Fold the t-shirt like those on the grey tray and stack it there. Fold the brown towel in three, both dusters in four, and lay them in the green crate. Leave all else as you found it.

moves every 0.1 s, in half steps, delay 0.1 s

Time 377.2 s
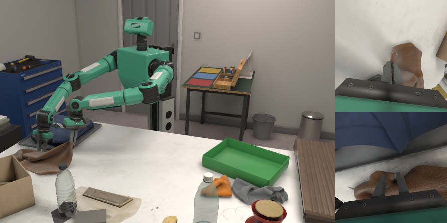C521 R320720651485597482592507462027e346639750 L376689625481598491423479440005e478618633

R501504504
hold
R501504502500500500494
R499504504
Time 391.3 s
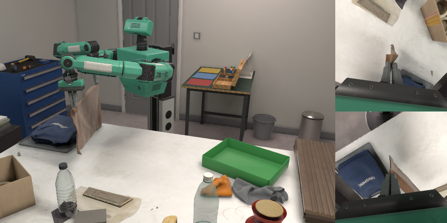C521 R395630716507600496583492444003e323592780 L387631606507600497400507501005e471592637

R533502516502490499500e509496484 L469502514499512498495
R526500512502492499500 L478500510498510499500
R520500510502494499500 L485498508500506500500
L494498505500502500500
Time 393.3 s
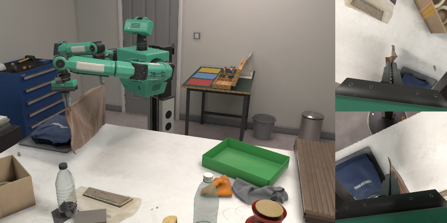C521 R401631719509600498586491449003e324591777 L381632608508600497401508509003e464592639

hold
R496502499502498501500 L500502494
R487508494502496501500 L497506489499500504500
R481512488501494502500 L495512482498500506500
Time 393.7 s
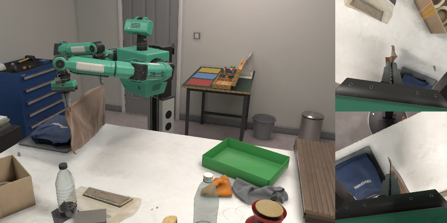C521 R400632718508600498587492451003e324592777 L380633607507600498401507509003e464592640

R476514482501492502500 L496518478500500508500
R475520478501490504500 L495524475499500510500
R474524475500488506500 L496528472499500510500
R474528475502486507500 L497530474500502513500
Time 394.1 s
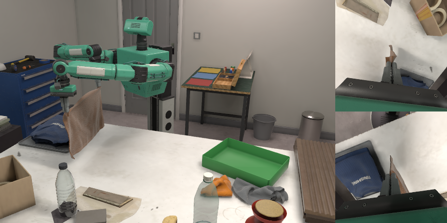C521 R395636712505600499590495457003e324595776 L379639602501600498400501510003e464596639

R478530477502486507500 L501534477500502513500
R486534483500484506500 L507536483498500512500
R493538489500486506500 L515538492498500512500
R506540495501492504500 L526540497498500512500
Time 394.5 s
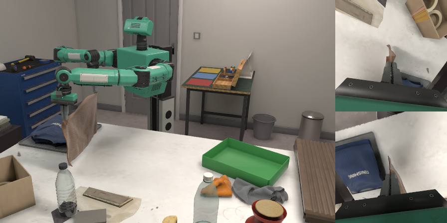C521 R391644708501600500594499467003e325599773 L379647598492600498401493511003e470601636

R520540498e507514483 L537540496499500510500
R534544498500498500500 L543542496500500508500
R544544499 L547540495497498510500
R549544498 L547540497497498510500
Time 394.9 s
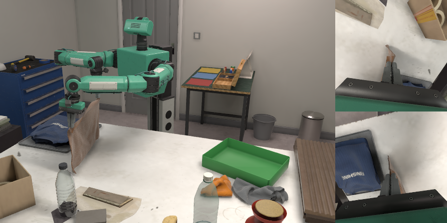C521 R398654707500600500595500468003e327603768 L388657597486599497402486511003e483607632

R549544498 L547538497500500508500
R544544499 L545540497500500506500
R540542498 L542540498498498506500
R540542498 L542538498498498506500
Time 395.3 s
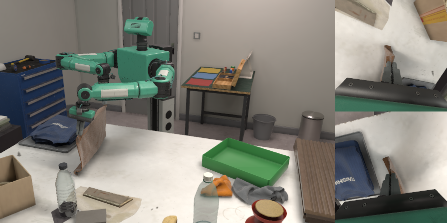C521 R408664705500600500595500468003e332608760 L397666596481598497402481511003e495612631

R542540500 L543536496498500506500
R542540500 L543538496498500506500
R542540498 L542538498498500508500e547516504
R542540498 L542536498498500506500e543512502
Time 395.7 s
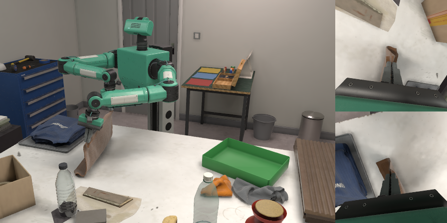C521 R417673705500600500595500468003e338613753 L406675595476597496403477511003e507616631

R544542499 L542536498498500506500e541514504
R542542498 L542538498498500506500e540518506
R541536496 L543532496498498506500
R544538499 L545534497498498506500
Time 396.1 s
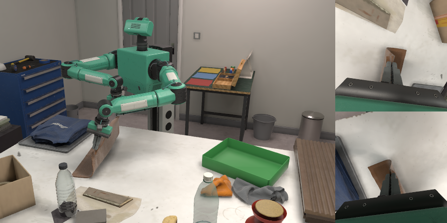C521 R427682703500600500595500468003e344619746 L416684594472596495404473511003e517618632

R544542499 L544538499498500506500
R543540496 L543534496498500508500
R542538498 L542534498500500508500
R544538499 L543534496500500506500
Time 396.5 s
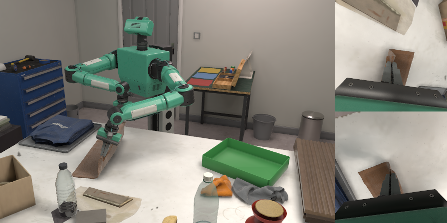C521 R437691702500600500595500468003e352624741 L425693593468594495406468511003e526622635

R547538497 L543534496498500506500
R547536497 L544534499498500508500
R544536499 L545532497498500508500
R545536497 L543530496498500506500
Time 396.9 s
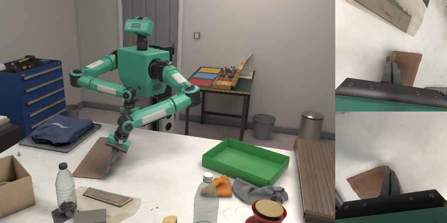C521 R447699701500600500595500468003e361630736 L435701592463593494408464512003e535624638

R545536497 L540532498498500506500
R540534498 L540530498498500506500
R538534499 L538530499498500506500
R534532500 L534528498498500506500
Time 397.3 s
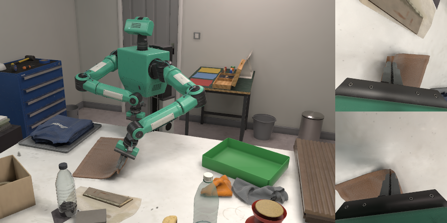C521 R456707700501600500595500468003e370635732 L444708591459591494409460512003e541625641

R532530499 L528526498498498506500
R528528498 L526524497498498508500
R523526501 L523522499497500510500
R518524501e523526499 L519520499498500508500
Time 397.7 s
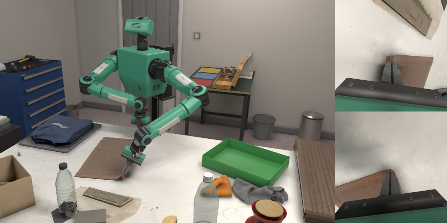C521 R463713699501600500595499468003e376639730 L450715590454589493412455512003e545626643

R515520500499500502500e518532503 L515516500498500506500
R510514501e515532505 L510510501498500506500
R508510502e511528505 L508508500
Re505518504
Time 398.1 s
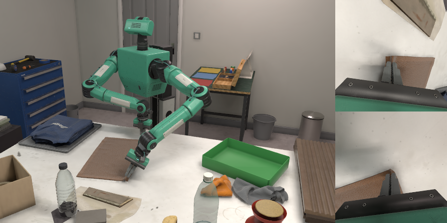C521 R465717699500600500595500468003e379645731 L453718590451587492413452513003e547627644

R501502502
R499500502
hold
R499500502501500498500 L501498502499500502500
R504504499500500494500 L511500505498500506500
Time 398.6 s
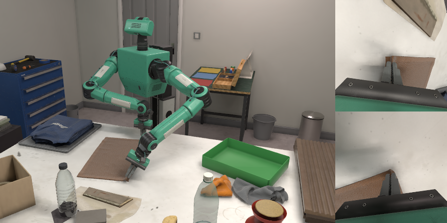C521 R466717699500600500595500468003e379646731 L453718590451587492413452513003e547627644

R509506497499500489500 L519504506498500508500
R511506497498500487500 L522504504498500508500
R509504498498500487510 L520502504500500508510
R506502500499500489500 L516498503500500506509
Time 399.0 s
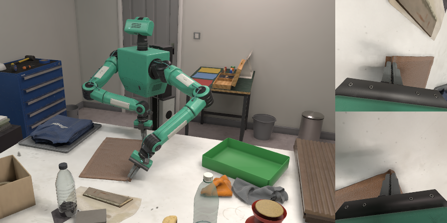C521 R468718698508600499594492468003e377649733 L457720590446584491416448513004e551626646

R506500502500500494518 L514492502499500502512
R506496502499500496500 L516490501499500496500
R506492502499500496500 L521488500500500492508
R504484501 L516486501502500492500
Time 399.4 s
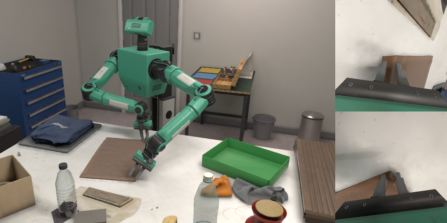C521 R469718698514599498594486468025e376650734 L462718590447585491415448513025e553625647

R500476500500500500506 L512482502502500492503
R498464499 L512476502501500490500
R498458499 L514470502502500488500
R496456499499508502500 L513466504502498486500
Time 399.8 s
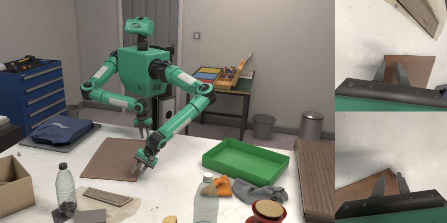C521 R469712697514599498594486468031e375647733 L464714589452588492412454512028e554623648

R490458497501514502500 L509464505502496486500
R485460495501516502500 L504464507502492486500
R477462493501516504500 L502466509502488486503
R471462493501516504500 L498466512503486489500
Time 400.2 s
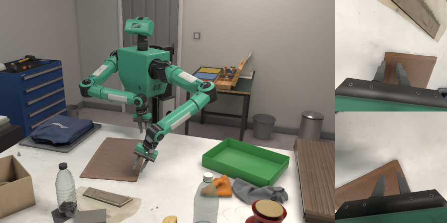C521 R467703696512599498590488459031e373642732 L466707590463592492407463507030e555621648

R464462493503518505500 L498468512503486489500
R459464492503518505500 L496468513502486488500
R452468492501516504500 L493468515502486488500
R445470490501516504500e466490515 L491470516503486489500
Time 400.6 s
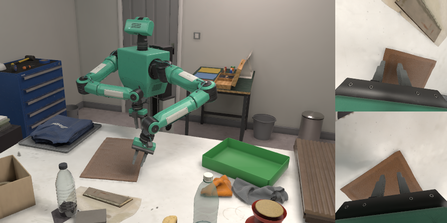C521 R458695694508600498584492447031e367637734 L465701592472595490404471496031e554620648

R438470490501516502500e463492518 L489470517503486489500
R432472490501516502500 L485472521502486486500
R426476488501516504500 L483474522502486486500e477496485
R422480487503518505500 L480476523503486489500
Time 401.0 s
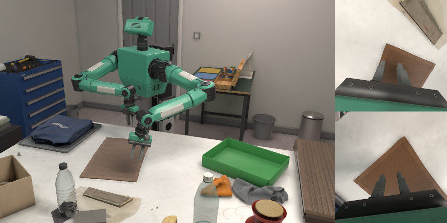C521 R444689691506600498577494437031e358634738 L462695596483598490403481485031e551619645

R416482487503518505500 L479476523503486489500
R414486487501516504500 L475480526503488489500
R414490487501514504500 L474480525501488490500
R420492488501512502500 L472484525501488490500
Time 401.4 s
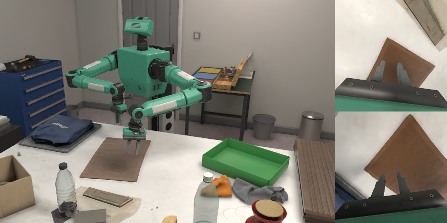C521 R425686687502600499569498427031e348630745 L457690601492599490404490475031e545619642

R430494489501512502500 L475488522502490492500
R448496493501508502500 L480490517502494494500
R466496496499506502500 L488492513501496496500
R482498499 L493496508
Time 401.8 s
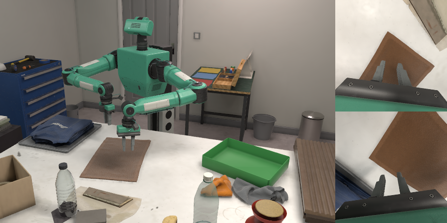C521 R411685685501600500563500422031e343629750 L452688604498600491405496469031e540620640

hold
hold
hold
hold
hold
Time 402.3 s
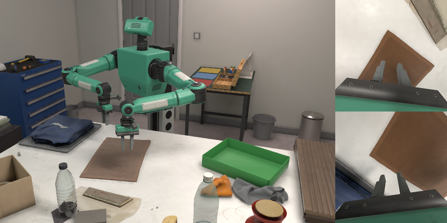C521 R410685685500600500562500422031e342629750 L452688605499600491405496468031e540620640

L499498502
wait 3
R499498504 L497498503 B500500501
R496498505 L493498504 B500500502
R494498507500502500500 L488496505500502500500 B500500504
R491498510 L486496506 B500501506
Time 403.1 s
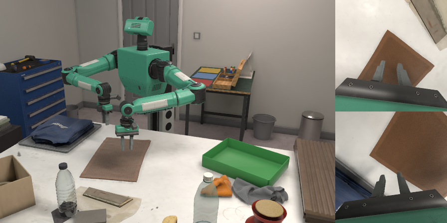C521 R410685685500600500562500422031e342629750 L451688605499600492405496468031e540620639

R488498511500502500500 L482496505498502499500 B501501507
R488498511500504500500 L479498506498504499500 B501501508
R484498512500506500500 L473498507500504500500 B500501510
R483498516 L470498510500504500500 B500501511
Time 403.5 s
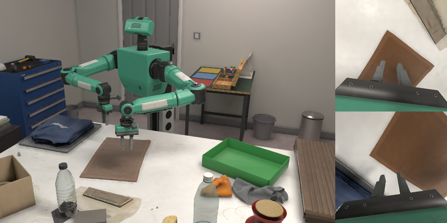C521 R410685685500600500562500422031e341629748 L451688605499600491405496468031e540621639

R482498518500504500500 L467496511500506500500 B501501512
R478498518500506500500 L462496509500506500500 B501502514
R476500518500506500500 L460498509500506500500e462500487 B501502515
R475498520500508500500e481506521 L457498512500506500500e460498486 B501502517
